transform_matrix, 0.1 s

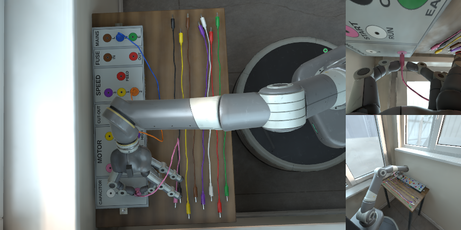R 755 28 71, 24 70 -67, -94 35 3, 13, tips 0 -19 158, 30 125 157, 0 17 160, -30 117 164. Base. Camera 614 12 1373, -4 -11 -99, -90 43 -1
matrix: -0.256 -0.937 0.239 0.755 -0.622 0.349 0.701 0.028 -0.740 0.030 -0.672 0.071; gripper: 0.013; thumb: 0.000 -0.019 0.158; index: 0.030 0.125 0.157; middle: 0.000 0.017 0.160; ring: -0.030 0.117 0.164
base: 0.000 0.000 0.000

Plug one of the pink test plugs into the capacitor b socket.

matrix: -0.343 -0.926 0.156 0.756 -0.629 0.350 0.694 0.032 -0.698 0.140 -0.703 0.074; gripper: 0.012; index: 0.030 0.125 0.158; ring: -0.030 0.122 0.160
